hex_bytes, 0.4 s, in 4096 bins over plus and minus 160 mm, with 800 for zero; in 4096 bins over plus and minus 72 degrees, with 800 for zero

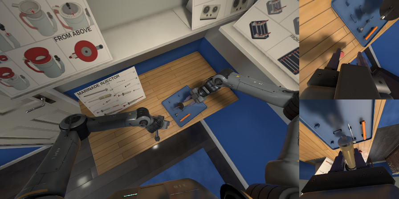R 273 725 255, -44 87 -22, 43 -1 -90, 32. L 103 755 122, 41 89 20, 89 -34 -32, 52. Base. Head -9 69. Camera 873, 0 93 36, 100 0 0

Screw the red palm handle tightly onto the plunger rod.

800800800800800800FFF6C47C28E395B6D77B971F800800800800800
